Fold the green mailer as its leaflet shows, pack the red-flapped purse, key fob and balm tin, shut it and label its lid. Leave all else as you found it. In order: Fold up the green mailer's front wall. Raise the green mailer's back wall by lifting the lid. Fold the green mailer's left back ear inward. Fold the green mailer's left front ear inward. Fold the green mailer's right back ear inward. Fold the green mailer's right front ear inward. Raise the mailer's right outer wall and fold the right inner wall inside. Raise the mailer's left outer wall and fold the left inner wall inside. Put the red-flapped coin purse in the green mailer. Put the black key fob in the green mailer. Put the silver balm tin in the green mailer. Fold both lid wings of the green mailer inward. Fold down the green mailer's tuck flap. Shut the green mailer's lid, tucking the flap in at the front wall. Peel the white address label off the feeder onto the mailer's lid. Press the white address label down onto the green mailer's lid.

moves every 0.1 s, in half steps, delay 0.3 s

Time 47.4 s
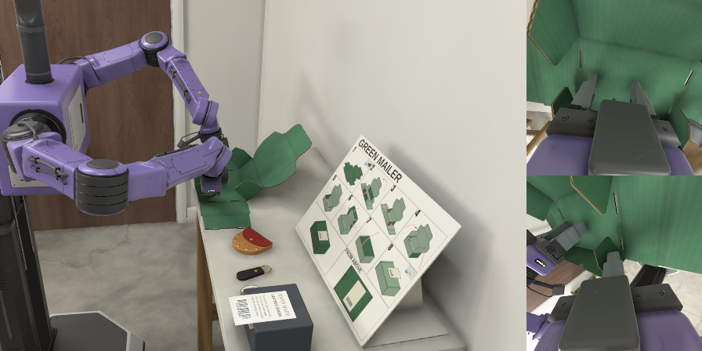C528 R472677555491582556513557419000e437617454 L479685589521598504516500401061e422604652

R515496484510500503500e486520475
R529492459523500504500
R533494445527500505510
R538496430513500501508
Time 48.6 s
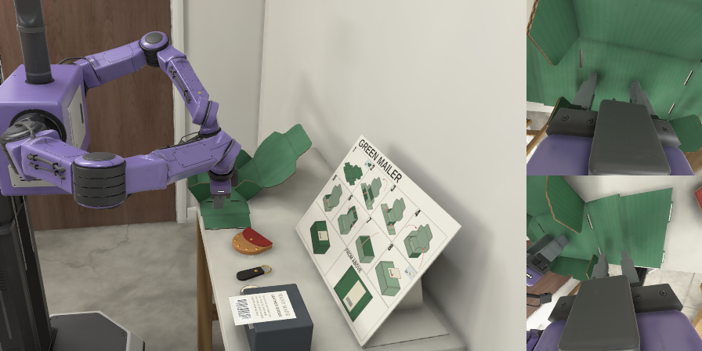C528 R482678536494593537515538409037e434614451 L479685589521598504516500401061e422604652

R521508466473500495500
R514504480
R507504491493500498500
hold
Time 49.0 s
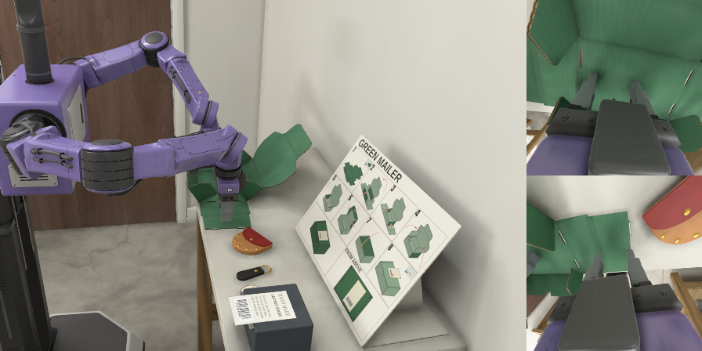C528 R487680527498599514516514402044e437610456 L479685589521598503516500401061e422604652

hold
R501516502 L498518501
R501532504 L498522501
R501538504e508518505
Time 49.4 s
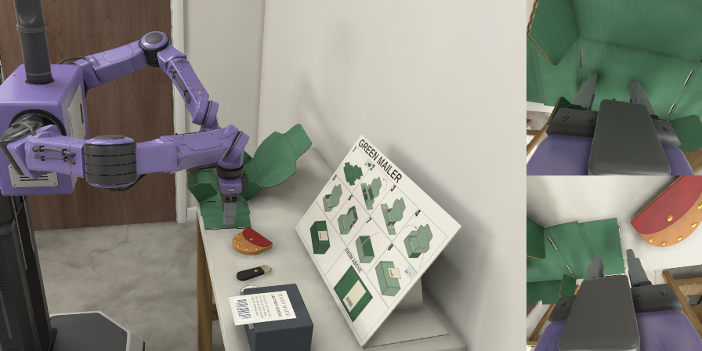C528 R488680525499600509516509402044e437610456 L479685589521598503516500401061e422604652

R502534506e508518505
R501520508
R500510513
R500504517
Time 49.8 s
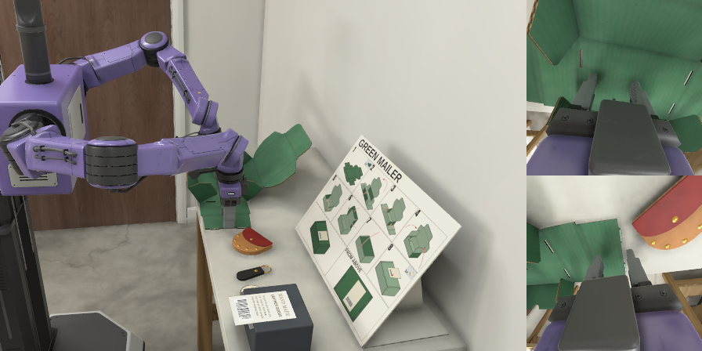C528 R488685525499600509516509402044e438612457 L479686589522598503516500401061e422604652

R501502519
R502496516
R501490515500500500500
R500480517500500500500
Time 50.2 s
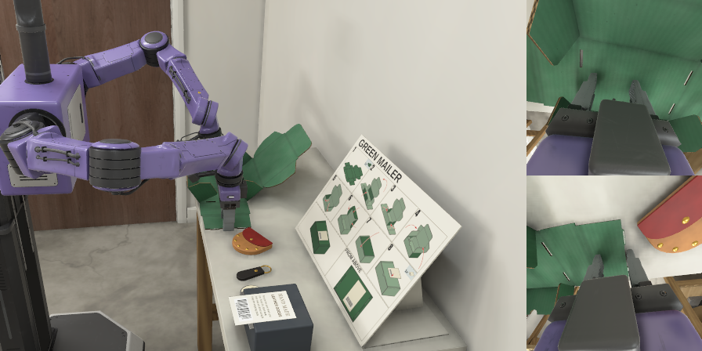C528 R488686527499600509516509402044e439612458 L479686589522598504516500401061e422604652

R501474519498500501500
R500470523498500501500
R498466529498500501500
R496464536e506486515
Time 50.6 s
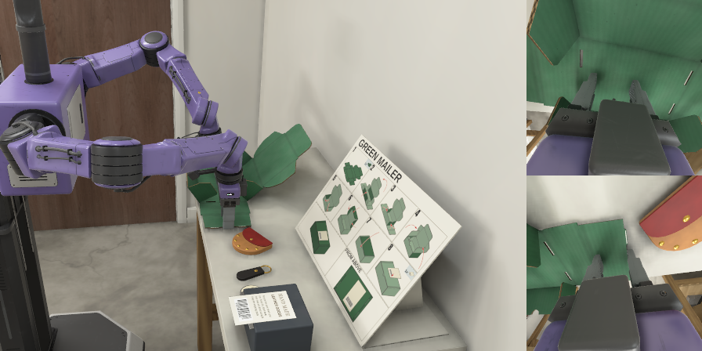C528 R488684528500600506516506401045e439610459 L479686589522598504516500401061e422604652

R497462537
R495468544504500500500
R495474544507500502500
R497484537513500501500 L501522502
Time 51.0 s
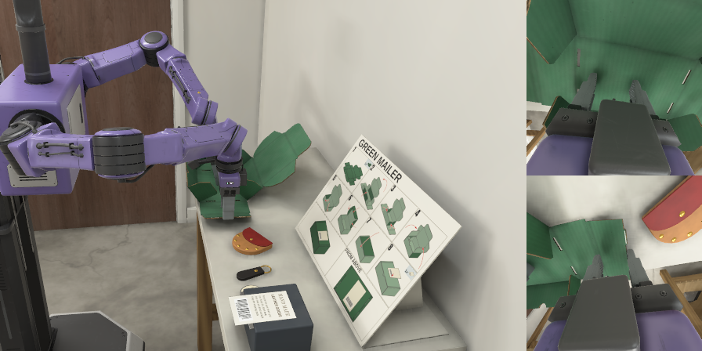C528 R487678531500600504516504401045e440607462 L478686589521598504516500401061e422604652

R500492522518500504500
R506498483530500506500
R513504448539498507500
R514512430545500506500e446560407
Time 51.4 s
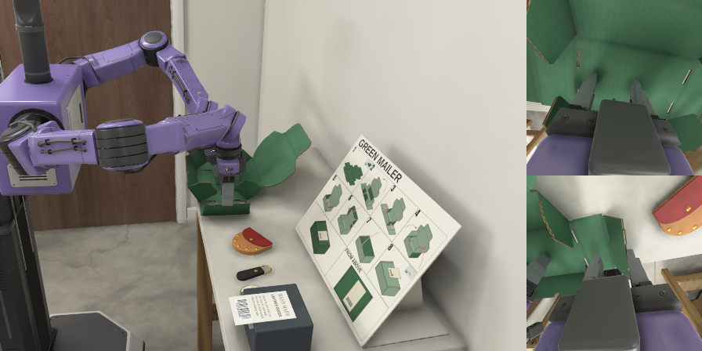C528 R486672537500600507516507401044e441605464 L478686589521598503516500401061e422604651

R513522437546500508500
R509532460544500509500
R508536482541500508500
R505528496529500504500
